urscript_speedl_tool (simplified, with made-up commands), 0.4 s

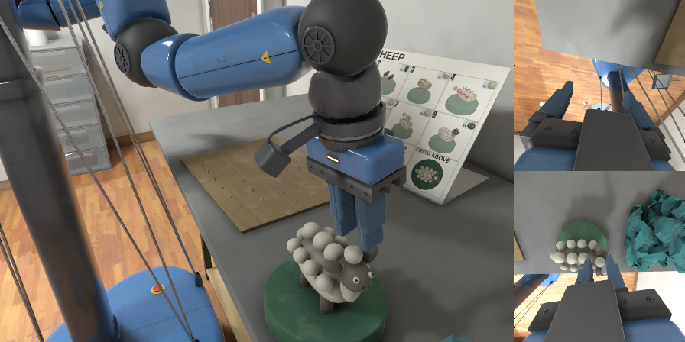R 109 270 357, 17 99 5, 54 -5 -84, 27. L -326 253 1090, -7 100 -2, 39 0 -92, 94. Base. Camera 454, -2 47 88, 100 4 0

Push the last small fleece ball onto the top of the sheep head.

right: speedl(in_tool([0.066, 0.005, -0.112, -0.01, 0.00, 0.00]), a=5)
right: rq_move(0)
left: speedl(in_tool([0.000, 0.000, 0.000, 0.00, 0.00, 0.00]), a=5)
left: rq_move(0)
set_base([0.000, 0.000, 0.000])
